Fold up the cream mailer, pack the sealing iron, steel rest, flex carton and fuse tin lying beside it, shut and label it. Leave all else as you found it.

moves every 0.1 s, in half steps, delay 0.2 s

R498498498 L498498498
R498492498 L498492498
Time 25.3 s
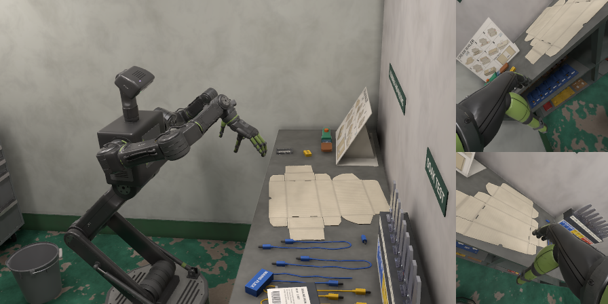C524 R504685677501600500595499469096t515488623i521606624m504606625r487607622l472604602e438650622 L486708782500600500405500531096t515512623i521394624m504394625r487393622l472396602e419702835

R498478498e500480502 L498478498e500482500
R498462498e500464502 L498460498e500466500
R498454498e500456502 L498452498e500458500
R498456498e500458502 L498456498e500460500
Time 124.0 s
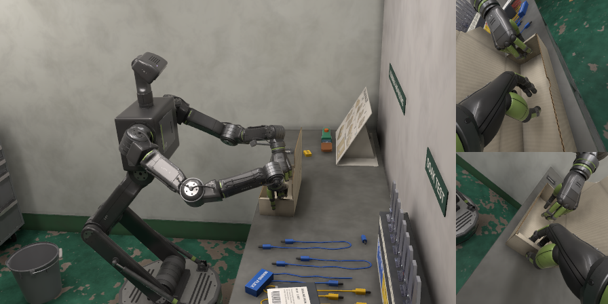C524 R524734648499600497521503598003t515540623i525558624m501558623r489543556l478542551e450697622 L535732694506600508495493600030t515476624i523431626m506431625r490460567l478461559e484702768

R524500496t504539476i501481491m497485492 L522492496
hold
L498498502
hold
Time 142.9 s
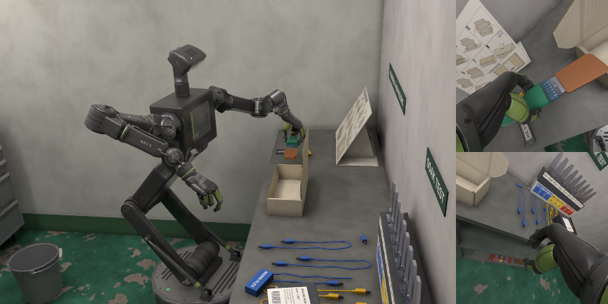C524 R464709615506600497589493455030t515524624i524569626m507569625r490540566l478539560e373628639 L556714765485599503403484518045t514480624i523419625m505422625r490457555l478458551e523695838

L467496403e549472418
L468496401e545466413
L471496402500502500500e540460411
L473494403e533454409
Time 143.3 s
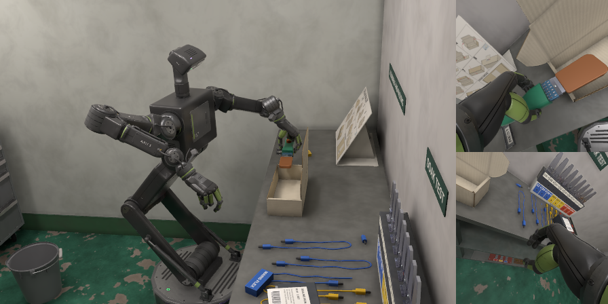C524 R464709615506600497589493455030t515524624i524569626m507569625r490540566l478539560e373627639 L549714746485599503403484519045t514480624i523419625m505421625r490457555l478458551e534691821

L477494402498502501500e526446408
L479496401e518450408
L483496402e506468406
L485496401497502499500e496482401
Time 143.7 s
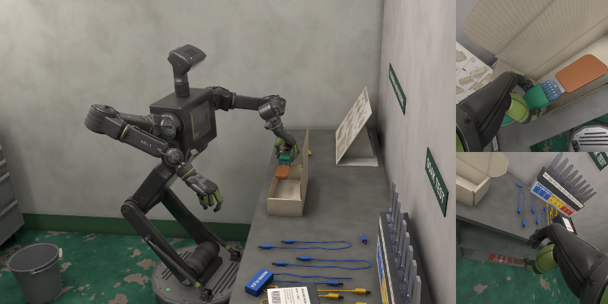C524 R464709615506600497589493455030t515524624i524569626m507569625r490540566l478539560e373627639 L543715721484599504403484520045t514480624i523419625m505421625r490457555l478458551e542681800

L487496400
L488500409
L493530445
L497562486
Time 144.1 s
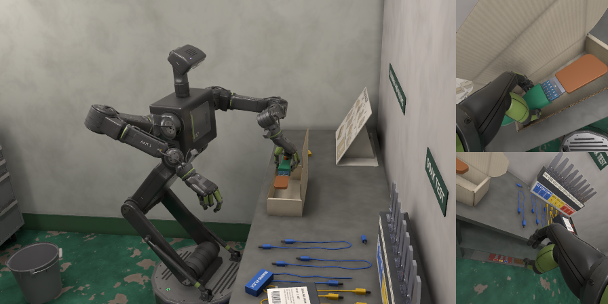C524 R464709615506600497589493455030t515524624i524569626m507569625r490540566l478539560e373627639 L540715698485599504404484521045t514480624i523419625m505422625r490457555l478458551e541676778

L500580506
L500576506e492538507
L499556504e494524502
L499534503
